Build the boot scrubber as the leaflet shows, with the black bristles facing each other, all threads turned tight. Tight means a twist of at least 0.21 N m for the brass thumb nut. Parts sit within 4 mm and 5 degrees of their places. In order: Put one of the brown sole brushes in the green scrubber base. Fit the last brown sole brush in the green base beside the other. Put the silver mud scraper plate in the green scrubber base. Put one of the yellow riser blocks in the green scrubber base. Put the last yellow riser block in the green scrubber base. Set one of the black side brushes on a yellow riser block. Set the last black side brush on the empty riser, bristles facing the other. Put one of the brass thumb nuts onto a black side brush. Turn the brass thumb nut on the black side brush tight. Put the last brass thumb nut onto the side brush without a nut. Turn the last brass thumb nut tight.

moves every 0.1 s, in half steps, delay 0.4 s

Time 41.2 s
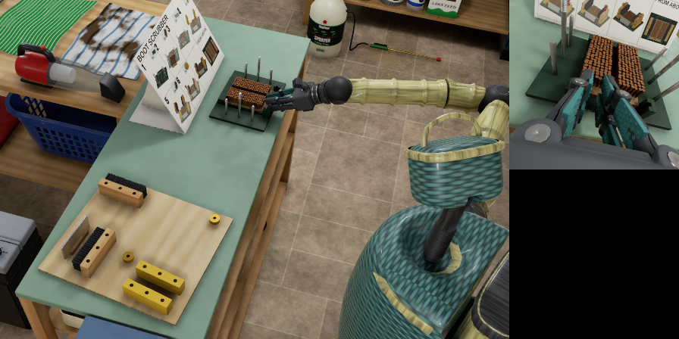C549 R532844624418550527532501595015e699814598

R499412499
R499434499
R500458500
R500482500
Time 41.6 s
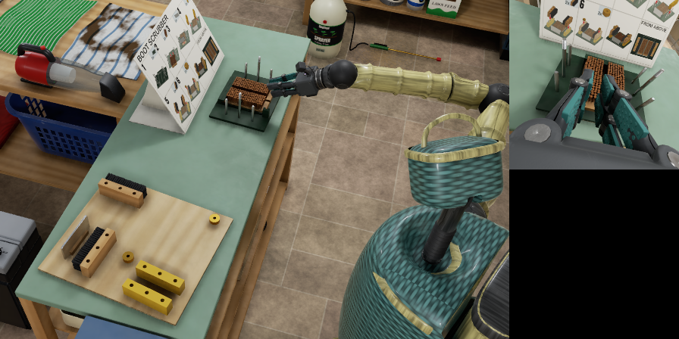C549 R532826624418550527532501595015e697813598

R499494499
hold
hold
R486500486500496497533
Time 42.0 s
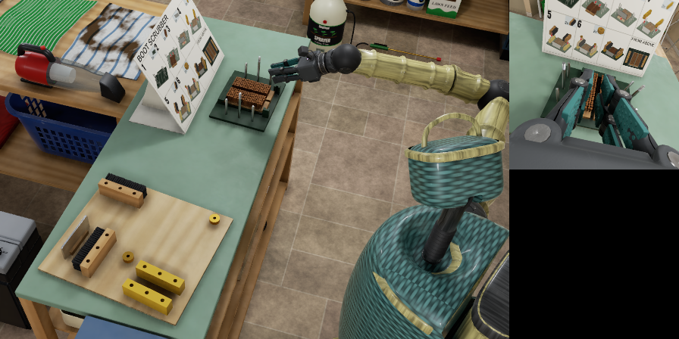C549 R532816624418550527532501595015e696811599

R468500469500490494500
R447500448498484490500
R434500433497478489500
R425500422497476489500e418492530
R425502422498476487500e416488527
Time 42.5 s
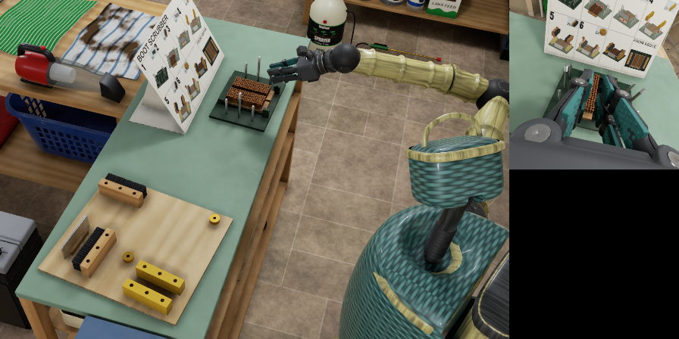C549 R530816622418551525529500596018e695810599

R424502423498476487500e410482524
R424498423500476489500e404482521
R424500421501476487500e403488520
R425504422501476487500
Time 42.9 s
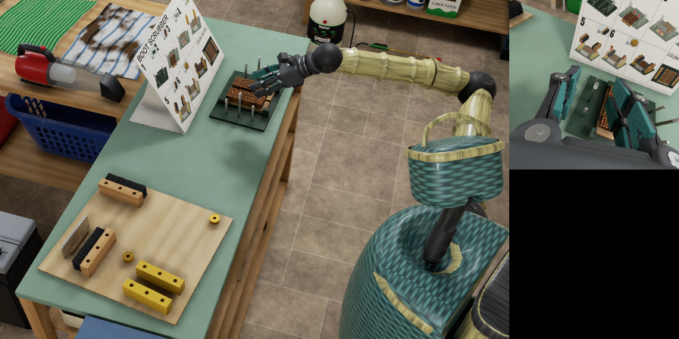C549 R514816606420559509512500599048e677807606

R424504423500476489500
R424504423501476487500
R424506421501474487500
R425508422503476489500e390488496
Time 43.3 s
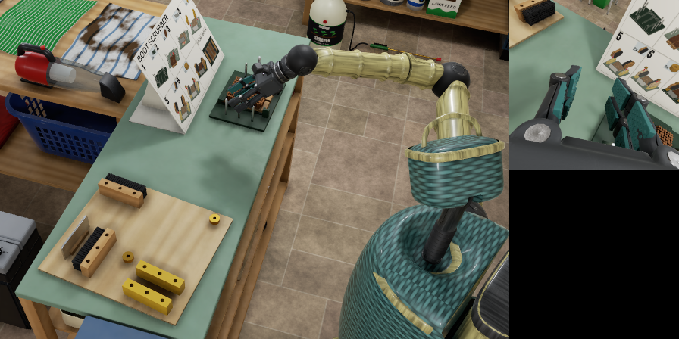C549 R497817589426567495494500600048e656804610

R425508425504476487500e388492492
R424510423504476487500
R422510422503476489500
R427510423505476489500
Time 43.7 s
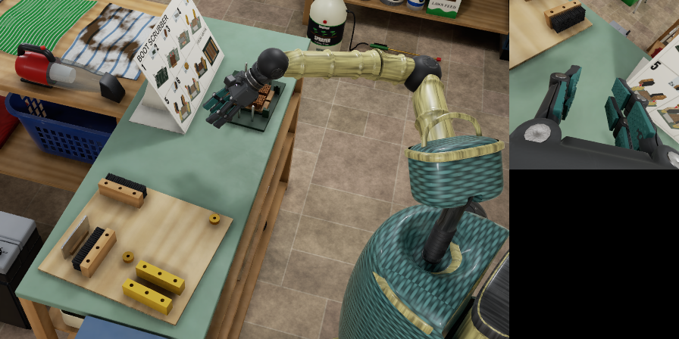C549 R483818575433572484477501597048e639801611

R427510423507476490500
R424512423507476490500e389496465
R424512423507476490500
R427512426507478490500
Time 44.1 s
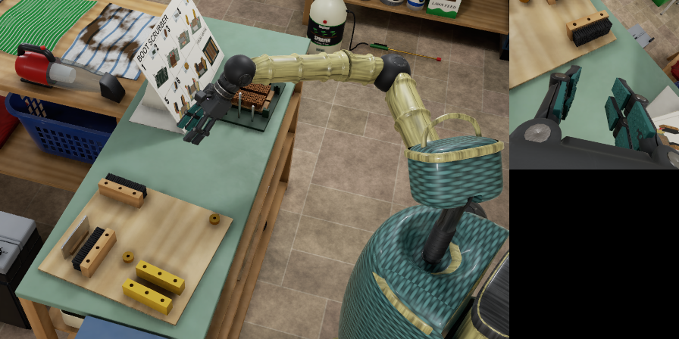C549 R466820558444579475460501592048e614798608

R427510426507478490500
R427510423508476491500
R425512425510476493500
R425512425510476493500
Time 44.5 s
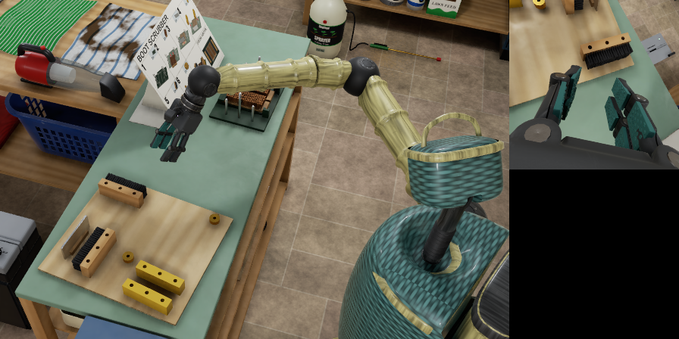C549 R450823542456584470444500583048e590796600

R425512425510478493500e395498418
R425512425510478493500
R427512426510476493500
R425510425511476494500
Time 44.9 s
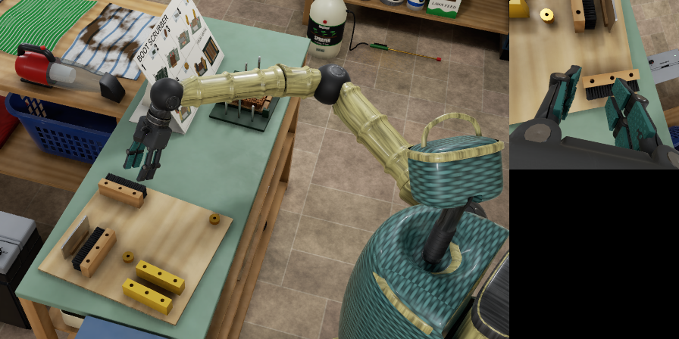C549 R432826524469589468428500569048e561793582

R425510425511478494500
R427510426513478496500
R432510432511478497500
R440508442511482497500
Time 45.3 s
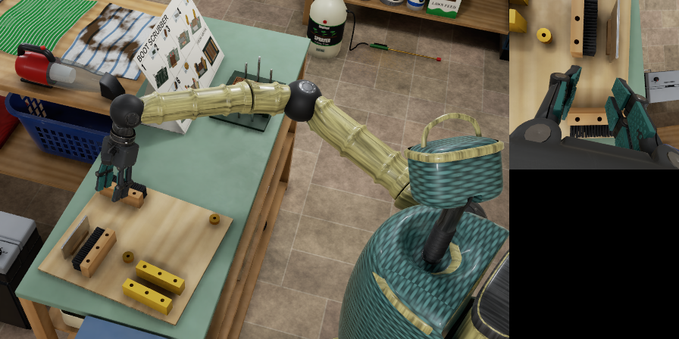C549 R416828508481593469417501555048e540793561

R456506460508488500500
R473502474506492500500
R489500492
hold
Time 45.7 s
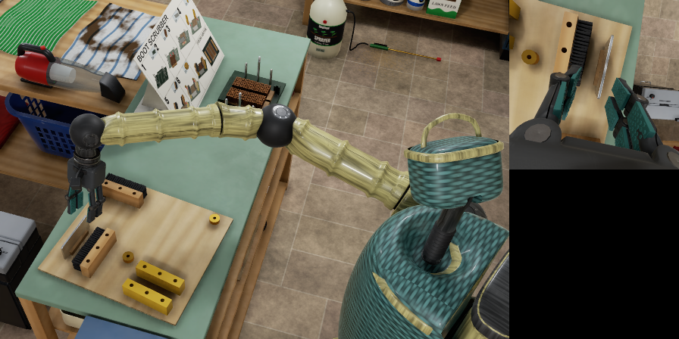C549 R402831493490596474409501541048e524792534

hold
R501498501501500501500
hold
R500500500
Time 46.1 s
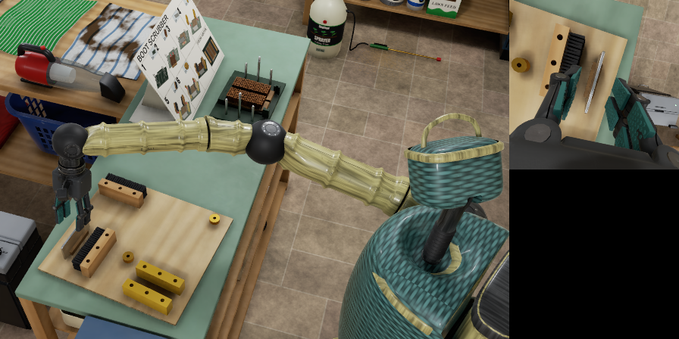C549 R398831489491597476407501538048e520792525

hold
hold
R500500500
R500500503
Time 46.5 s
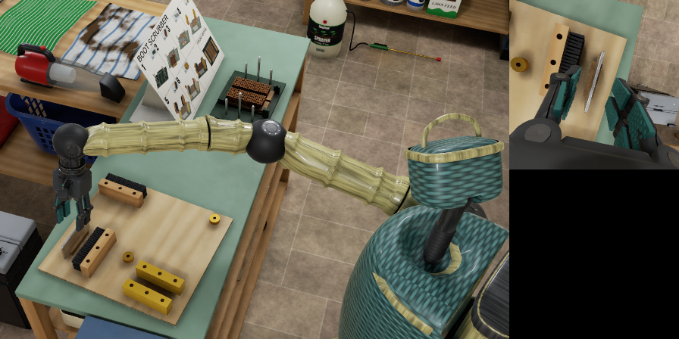C549 R398831489490597476407500538048e520792526

hold
hold
hold
R499516496500500500472
R497534492
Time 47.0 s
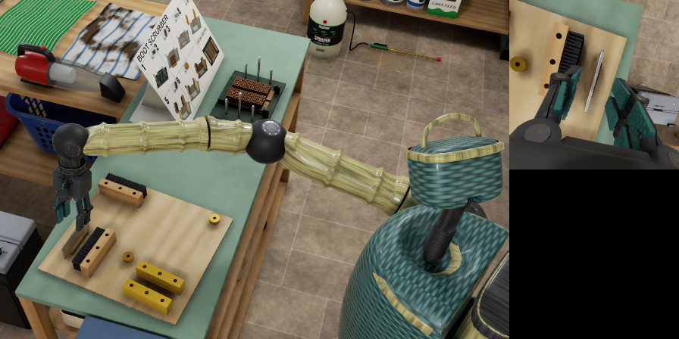C549 R398831490490597476407500538048e520792526

R497542492
R499538496
R500530500
R500522500
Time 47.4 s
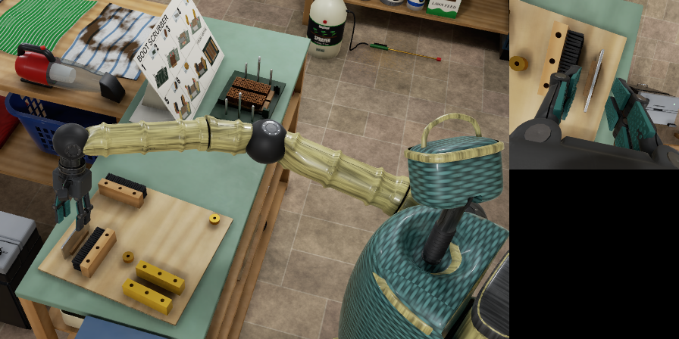C549 R398833489490597476407500538033e520794526

R500510500
R500502500
R500500500500500500481
hold
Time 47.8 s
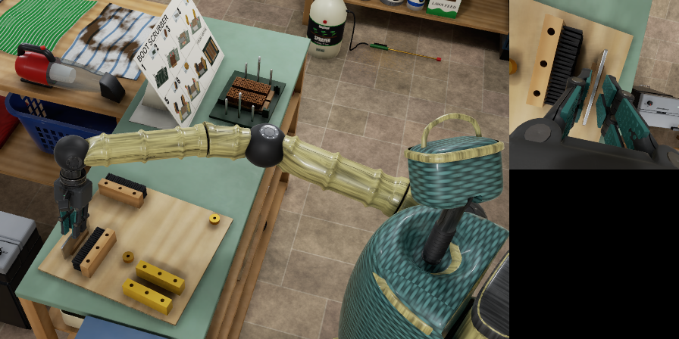C549 R397841489490597476407500538020e520797527

hold
hold
R501496501
R501486501
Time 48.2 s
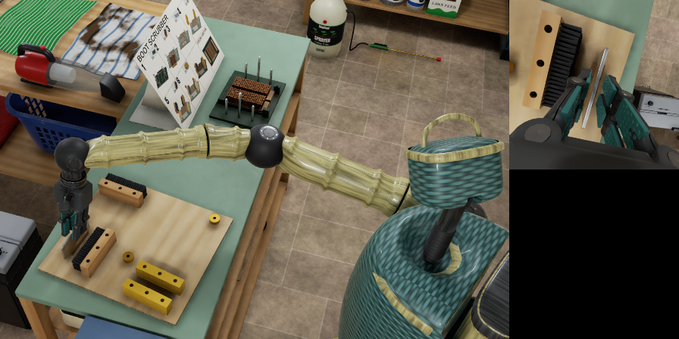C549 R397842489490597476407500538016e520798527

R500474500
R501458499
R501446499
R500440500
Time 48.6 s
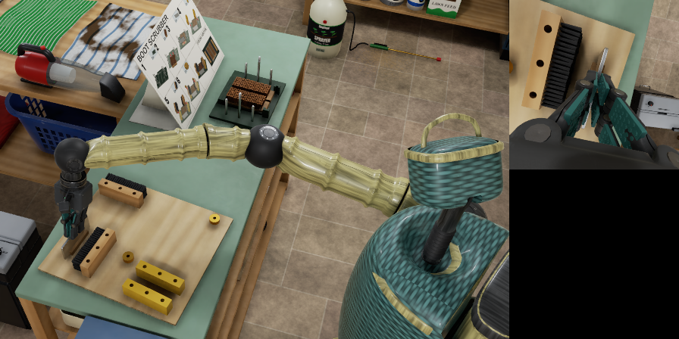C549 R397842489491597476407500538005e520798527

R501442499
R501456499
R501472499
R500486500
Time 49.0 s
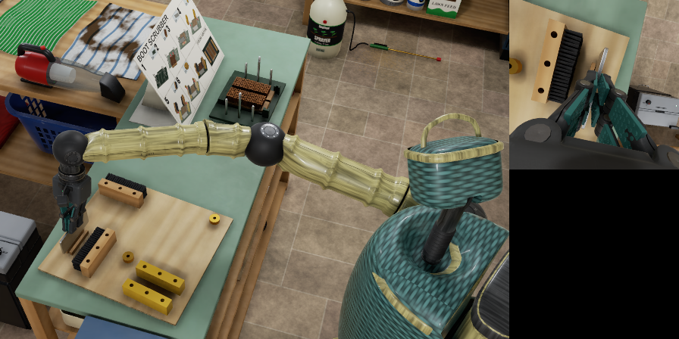C549 R397834489490597476407500538005e520794525

hold
hold
hold
R514496517
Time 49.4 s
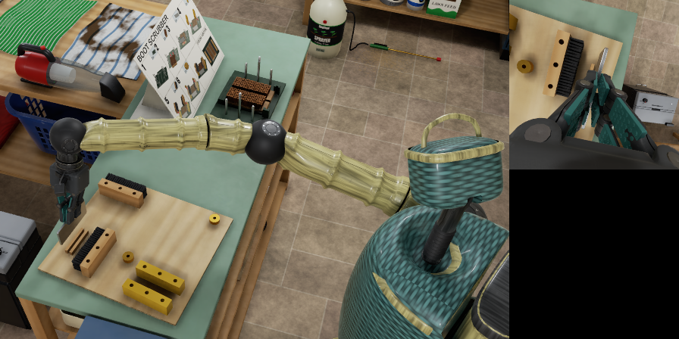C549 R397825489491597476407500538005e520789523

R532492533
R550488557
R566486573
R575486581499498499500
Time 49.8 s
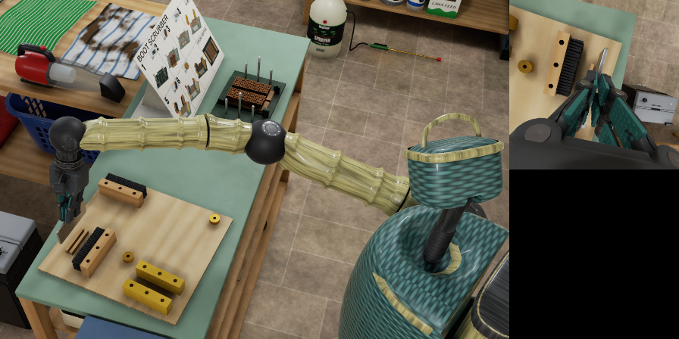C549 R397825489491597476407500537005e520789522

R578484581
R578484581499498499500
R578486581
R576486582499498499500
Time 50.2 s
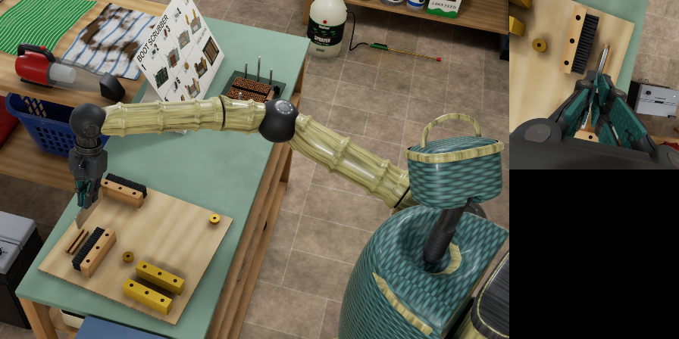C549 R411823504490597476407499537005e531787547

R576486582
R578484581
R578484581500498497500
R576486582
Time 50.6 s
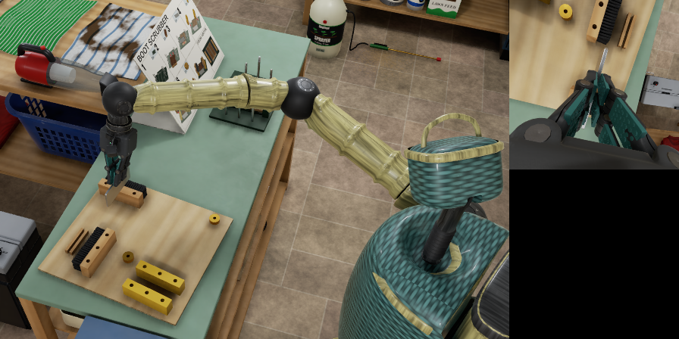C549 R427820521490597476407499537005e547787567

R575486581e573508557
R576486582499498499500
R576486582
R576486582500498500500
